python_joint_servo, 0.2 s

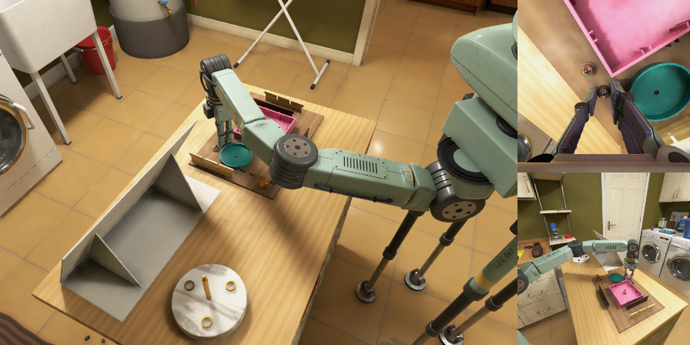R joints 17 98 90 63 82 93 86, 645 -491 30, 0 0 -100, -22 98 0, 23. Torso joints 598. Base. Camera 792 363 861, -19 -62 -76, -96 29 0
arm.servo_j([0.305, 1.718, 1.577, 1.107, 1.435, 1.628, 1.507])
arm.gripper.move(0.023)
torso.move(0.598)
base.move(0.000, 0.000, 0.000)

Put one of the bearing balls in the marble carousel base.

arm.servo_j([0.305, 1.719, 1.577, 1.107, 1.434, 1.629, 1.507])
arm.gripper.move(0.009)
